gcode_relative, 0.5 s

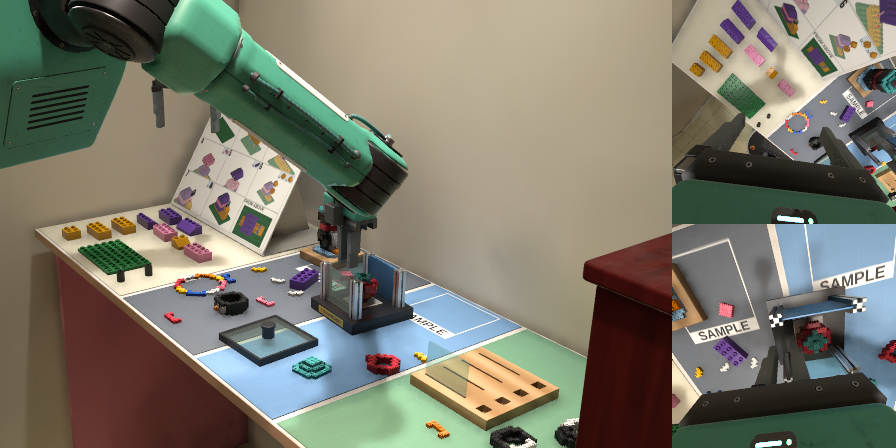R 668 -148 92, 0 0 -100, -37 -93 0, 18. L 660 242 290, 0 0 -100, 29 -96 1, 110. Base. Camera -616 -992 709, 78 53 -34, 57 -82 2

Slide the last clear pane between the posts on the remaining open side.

T1 G91 G1 X-32.6 Y-53.2 Z42.0 A-0.3 B0.2 C-14.9 S21.1
T2 G91 G1 X-0.2 Y-0.1 Z0.2
